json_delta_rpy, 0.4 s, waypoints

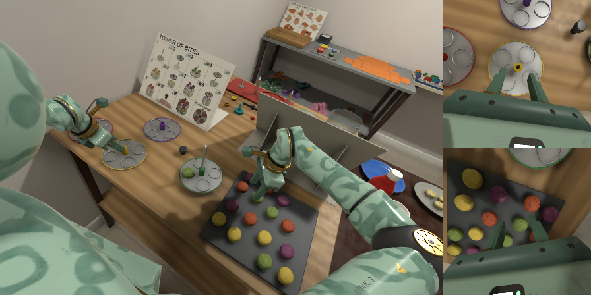R 510 -246 77, -5 14 -99, 93 36 0, 49. L 472 242 67, 48 -13 -87, -27 -96 -1, 46. Base. Camera 98 -188 605, 70 13 -70, 34 -93 16

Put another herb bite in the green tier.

{"right": {"position": {"x": 8.8, "y": -22.0, "z": -15.7}, "rotation": {"roll": 1.7, "pitch": 0.6, "yaw": -1.6}}, "left": {"position": {"x": 0.1, "y": 0.1, "z": -0.2}}, "base": {"forward": 0.2, "left": 0.1, "turn_left": 0.0}}
